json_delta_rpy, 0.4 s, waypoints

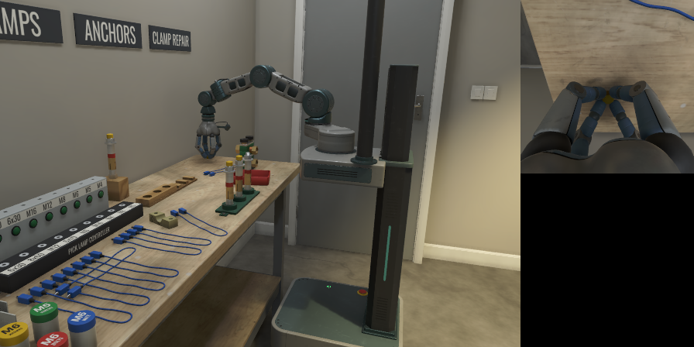R 675 -159 33, 0 0 -100, 70 72 0, 16, tips 0 -16 157, 18 0 157, 0 19 157, -17 0 157. Base. Camera -161 1585 452, 30 -92 -26, -95 -32 1

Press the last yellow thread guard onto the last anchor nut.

{"arm": {"position": {"x": -45.8, "y": 54.7, "z": 44.7}, "rotation": {"roll": 0.0, "pitch": 0.0, "yaw": -0.1}, "grip": 0.01, "thumb": {"thumb_x": 0.0, "thumb_y": 6.6, "thumb_z": -3.1}, "index": {"index_x": -11.1, "index_y": 0.0, "index_z": -5.3}, "middle": {"middle_x": 0.0, "middle_y": -12.9, "middle_z": -6.2}, "ring": {"ring_x": 12.0, "ring_y": 0.0, "ring_z": -6.2}}, "base": {"forward": 0.2, "left": 0.0, "turn_left": 0.0}}
